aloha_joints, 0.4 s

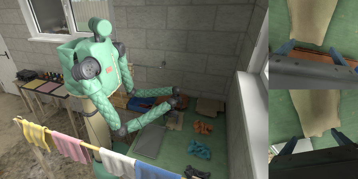R joints 22 1 -49 90 16 -103 -40, 630 151 876, 3 0 -100, 100 0 3, 110. L joints 2 12 4 105 12 -106 -91, 628 377 874, 3 0 -100, -100 0 -3, 110. Torso joints 945. Base. Camera 837 -1029 1974, -37 77 -53, 92 40 -6
[0.043, 0.210, 0.074, 1.831, 0.215, -1.850, -1.585, 1.00, 0.387, 0.023, -0.852, 1.579, 0.287, -1.790, -0.692, 1.00, 0.945, 0.000, 0.000, 0.000]

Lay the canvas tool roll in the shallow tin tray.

[0.037, 0.207, 0.075, 1.786, 0.206, -1.822, -1.598, 1.00, 0.370, 0.025, -0.840, 1.543, 0.292, -1.766, -0.713, 1.00, 0.945, 0.000, 0.000, 0.000]
